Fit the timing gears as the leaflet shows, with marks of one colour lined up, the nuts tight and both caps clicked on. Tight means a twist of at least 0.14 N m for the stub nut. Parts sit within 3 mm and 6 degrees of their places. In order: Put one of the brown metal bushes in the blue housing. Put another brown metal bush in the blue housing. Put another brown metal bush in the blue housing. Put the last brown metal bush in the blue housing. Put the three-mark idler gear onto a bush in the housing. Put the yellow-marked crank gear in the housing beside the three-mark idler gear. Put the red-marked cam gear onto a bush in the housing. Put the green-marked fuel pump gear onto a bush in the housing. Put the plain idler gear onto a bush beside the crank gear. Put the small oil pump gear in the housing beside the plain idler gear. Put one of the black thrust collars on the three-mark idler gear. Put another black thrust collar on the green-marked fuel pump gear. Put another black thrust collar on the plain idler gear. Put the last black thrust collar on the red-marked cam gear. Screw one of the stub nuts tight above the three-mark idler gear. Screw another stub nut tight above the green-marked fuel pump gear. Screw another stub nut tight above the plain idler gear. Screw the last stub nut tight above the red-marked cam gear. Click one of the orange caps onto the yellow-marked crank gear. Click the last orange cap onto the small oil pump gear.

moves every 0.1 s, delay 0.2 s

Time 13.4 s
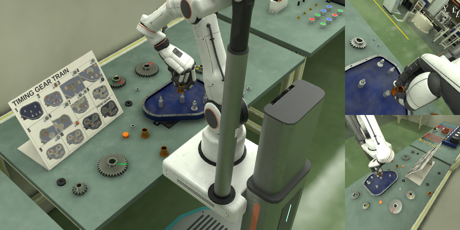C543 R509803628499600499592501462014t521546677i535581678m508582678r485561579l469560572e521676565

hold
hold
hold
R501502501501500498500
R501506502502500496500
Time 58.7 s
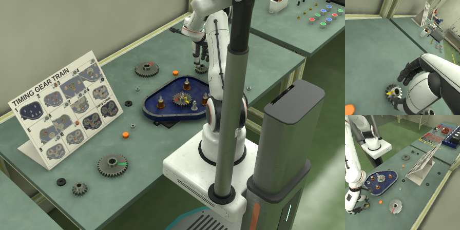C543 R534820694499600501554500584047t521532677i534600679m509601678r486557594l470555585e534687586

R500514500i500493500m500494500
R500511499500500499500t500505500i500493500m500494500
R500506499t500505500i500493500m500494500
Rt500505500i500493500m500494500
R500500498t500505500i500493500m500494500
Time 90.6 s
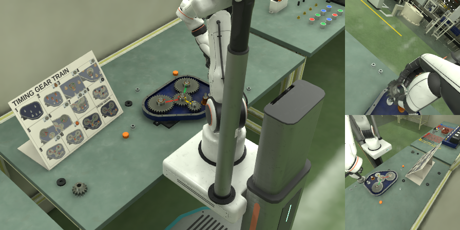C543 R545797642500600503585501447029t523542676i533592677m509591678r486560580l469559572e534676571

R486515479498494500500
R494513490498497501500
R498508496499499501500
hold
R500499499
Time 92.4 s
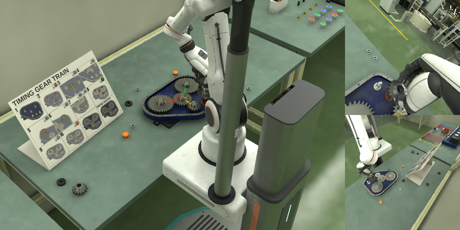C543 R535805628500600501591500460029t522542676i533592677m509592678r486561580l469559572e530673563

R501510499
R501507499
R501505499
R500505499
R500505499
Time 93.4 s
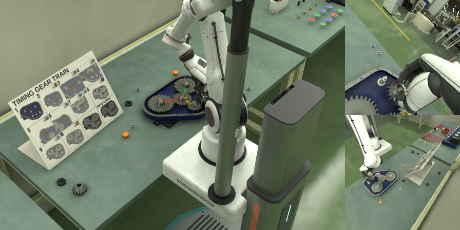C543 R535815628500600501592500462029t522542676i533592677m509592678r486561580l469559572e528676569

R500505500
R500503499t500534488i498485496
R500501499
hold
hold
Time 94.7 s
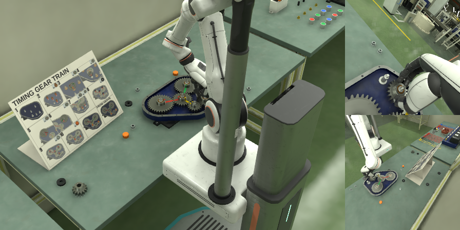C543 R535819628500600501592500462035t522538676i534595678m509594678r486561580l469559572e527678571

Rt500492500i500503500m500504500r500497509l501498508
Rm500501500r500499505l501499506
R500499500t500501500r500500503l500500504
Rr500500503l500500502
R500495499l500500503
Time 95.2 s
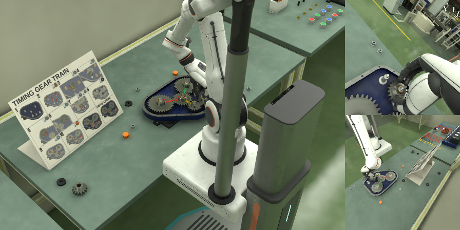C543 R535819628500600501592500462050t521529676i534600678m509601678r486557588l470556581e527678571

R500488499r500500503
R494480490500499500500r500500503
R484473475500498500500l501499501
R474476461500497499500
R468485452500496500500
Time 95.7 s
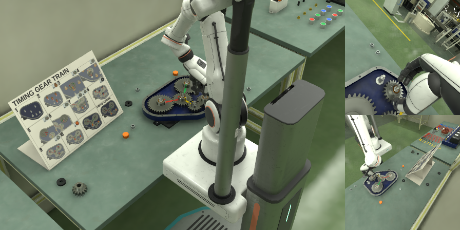C543 R533813625500600501593500463047t522532676i534600678m509601678r486557593l469556584e528675567

R465493448499497500500
R466496448499497500500
R465498448499497501500
R464500447498497501500
R464501449498496501500
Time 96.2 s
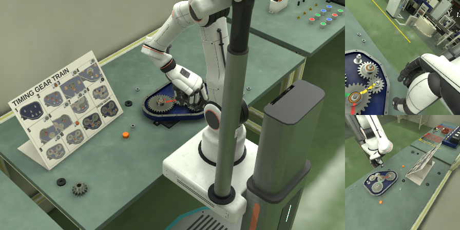C543 R514807599501600502595500469047t522532676i534600678m509601678r486557594l470555584e527668549

R463501450498496502500
R461501451498497502500
R459501452498497502500
R457502454498497501500
R455503455498497501500
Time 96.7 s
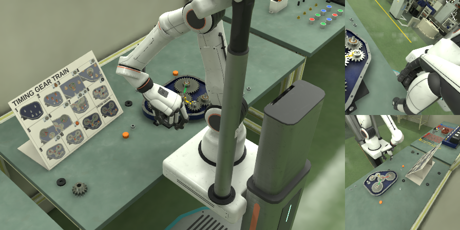C543 R496807573501600503597500475047t522532676i534600678m509601678r486557594l470555584e523667539

R453503457497497502500
R452503459497496502500
R452504461498496502500
R450505462498497502500
R449505463498497502500
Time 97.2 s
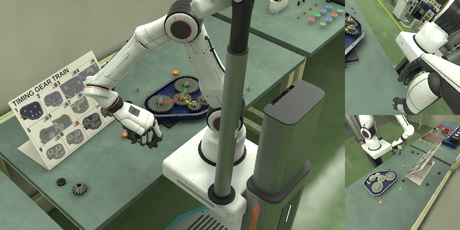C543 R468808547501600502599499483047t522532676i534600678m509601678r486557594l470555584e508671534

R448505466499497502500
R447506467499496502500
R446507467499496502500
R448509468499497502500
R448510467499497502500
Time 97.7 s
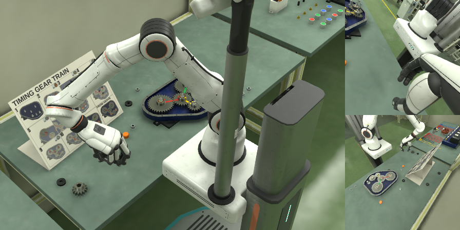C543 R440811527501600502599499489047t522532676i534600678m509601678r486557594l470555584e489683526

R455512471499497502500
R466513479499497502500
R479512488
R489509494499499503500
R495506497
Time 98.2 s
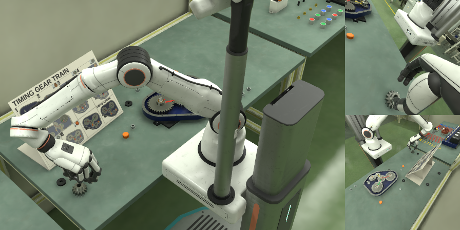C543 R418817512502600501600498494047t522532676i534600678m509601678r486557594l470555584e472701518

hold
hold
hold
hold
hold
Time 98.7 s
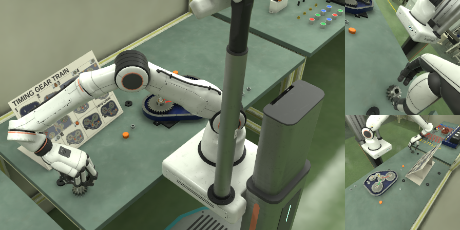C543 R414820510499600501600501495047t522532676i534600678m509601678r486557594l470555584e470704517

R502499501
hold
hold
hold
R501506501500499500500t500504500i500497500m500495500
R501513501
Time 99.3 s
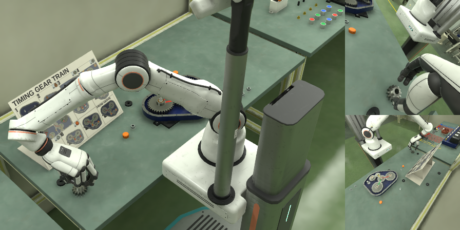C543 R414820511499600501600501495047t522532676i534600678m509601678r486557594l470555584e471703517

R501515500t500504500i500496500m500495500
R501511500t500503500i500497500m500495500
R502505500t499503500i500497500m500495500
R501501501t499503500i500497500m500495500
Rt500504500i500497500m500495500
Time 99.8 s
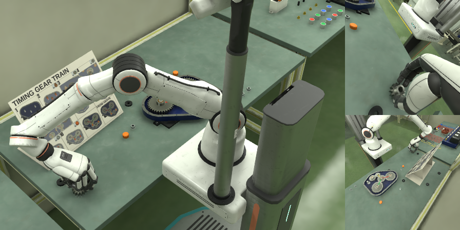C543 R414826511500600501600500496038t522536676i534596678m509595678r486557594l470555584e469706517

Rt500504500i500497500m500500499
Rt500504500i500497500m500501499
R501499500t500499500i500497500m500502500
Ri500497500
Ri500496500
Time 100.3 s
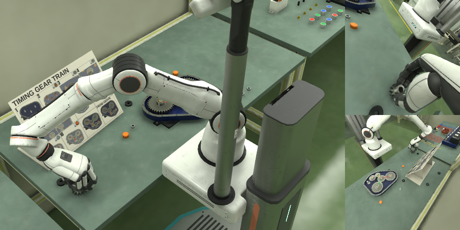C543 R414826511499600500600501496029t521541677i534591678m509591677r486557594l470555584e469707517

hold
Ri500496500
Ri500496500
R501497500t501507499i499498500m500497499
R501494500t502521494i498492497m500490496r500501497l500501497
R503482505500493500500t502526492i498490496m500488495r500500496l501500496
R506467512500482500500t501514496i499493497m500493497r500500496l501501496
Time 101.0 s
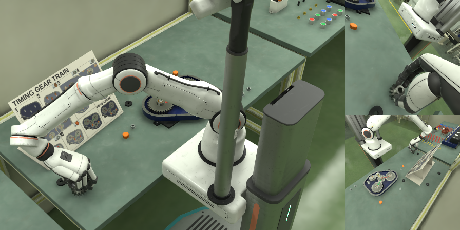C543 R414826511499600501600501496025t522542676i534586678m509591677r486557593l470555584e469706517

R512460524500472500500t500506499i500498500m500496499r500500496l501501496
R517461538500466500500t500500501i500499500m500499501r500500496l501501497
R521467548501464499500t499486505i501506503m500505504r500500505l500499505
R523473552502464499500t499491505i501503503m500501504
R524478554502463499500t499494504m500500502
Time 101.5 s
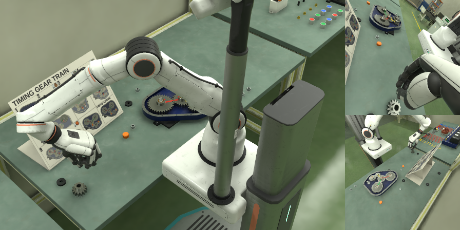C543 R419808524498600498592503540000t523560672i532577675m509582675r486557587l470557578e479692518

R525480556503463499500t499503501i500496500m500496500
R526483556503464499500t500506500i500494500m500495500
R526484557503464499500t500506500i500494500m500495500
R528486557502464500500t500505500i500495500m500495500
R530487555502464500500t500504500m500495500
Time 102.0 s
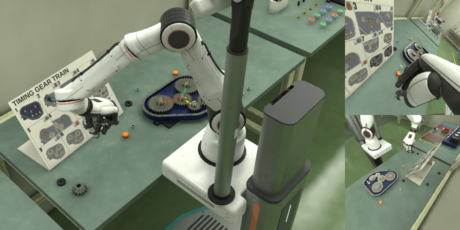C543 R432797554499600498544502590003t521554677i534577678m509580678r486557594l470556585e504673525

R532488551503466500500t500503499i500497499m500499499
R533489547503468500500t502517494i498491497m500493496r500500497l500500498
R533491542502470501500t503530488i496485494m499487493r500500496l501500496
R532493537502473501500t503527489i496487495m499488495r500500496l501501496
R530494532502475500500t502517493i497490496m499493497r499500496l501501496
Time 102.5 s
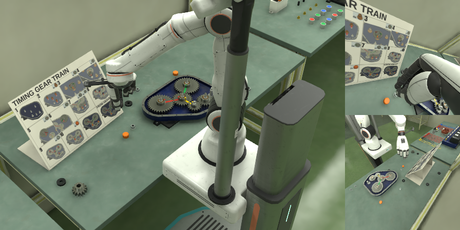C543 R447791582500600498479502598000t521561676i534573678m509574676r486557592l470556583e536664529

R525495525502481500500t501509496i499495498m499497499r499500496l501501496
R520495519502486501500t500501499i500498499m500501500r500501496
R518496516501489500500t500499500i501500500m500502501r500501496l500501497
R517496515501492500500m500502501r500501496l500501497
R515497514501494500500r499502498l500501499
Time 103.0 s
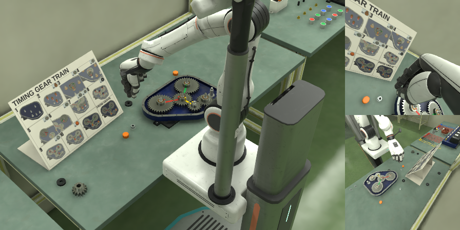C543 R460788597499600499444500583000t521561675i534573678m508574677r486558586l470557577e551664522

R515497513501495500500r499501500l500500501
R516497513500495500500r500501502
R518497514500496500500i499499499r500500502l501499502
R521498516501497500500m501500500
R526498518t500502500m501499500
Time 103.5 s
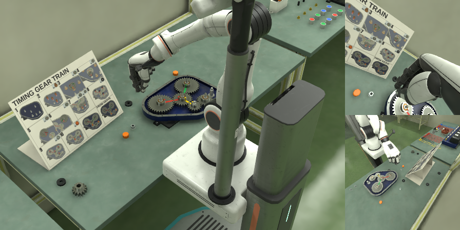C543 R469787604499600500435500576000t521560676i535573678m508575677r486559584l469558577e552664519

R532498521i499498500
R538498523t501502500
R544499525
R550500525
R555501525
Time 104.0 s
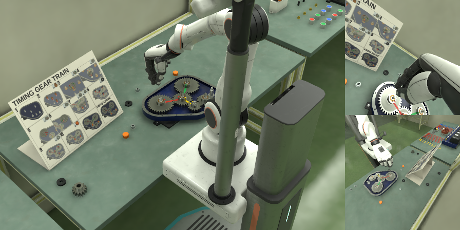C543 R486786616499600501434499575000t521560676i534573679m509575678r486559585l470557578e550665516

R559503525
R560505525
R559509525
R557513523
R553521522
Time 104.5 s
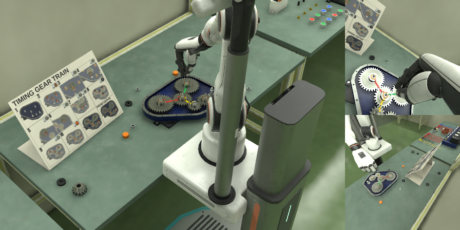C543 R517787630499600501434498575000t521560676i534573679m509575678r486559585l470557578e544664521

R551529520
R537532515
R521531508
R509524503
R503515500
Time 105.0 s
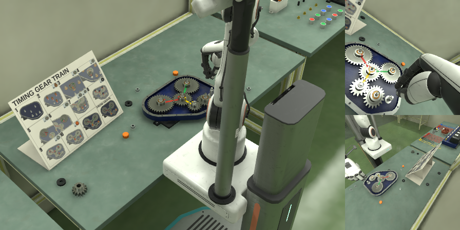C543 R542800640499600500434499575000t521560676i534573679m509575678r486559585l470557578e549665543

R500507499
hold
R499500499
hold
hold
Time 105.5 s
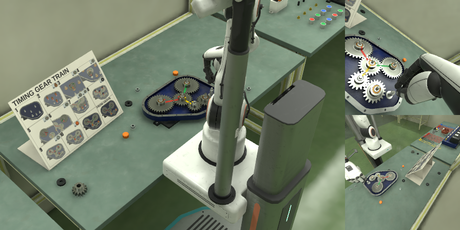C543 R544806641500600500434500575000t521560676i534573679m509575678r486559585l470557578e551667550

hold
R499500499
R498500499
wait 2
R499493499
R496485497t500498500i500502500m500503500r500500502l501500501
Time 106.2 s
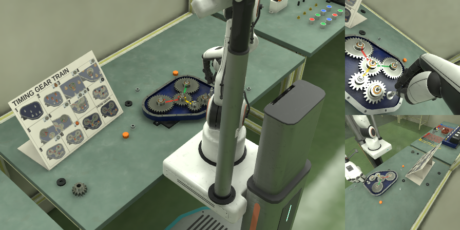C543 R544806641501600500434500575000t521560676i534573679m509575678r486559585l470557578e550667550

R485472493t500486501i502514502m500514501r500500503l501499503
R472463487t501481500i501521500m500518500r500501505l500499506
R458466481t500477500i500523501m500521500r500501504l500499506
R448475478499501500500i499516499r500500503l500500503
R444484476i499507499r500499502l500499501
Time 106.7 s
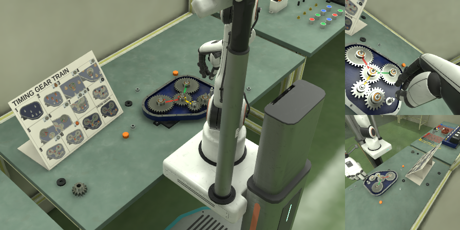C543 R537795638500600501434500575016t521548677i535586680m509587678r486559589l470556581e546664538

R443489475t500497500
R442493475500500501500r500499502
R443496476
R446499476500501502500r500499501
R450500476
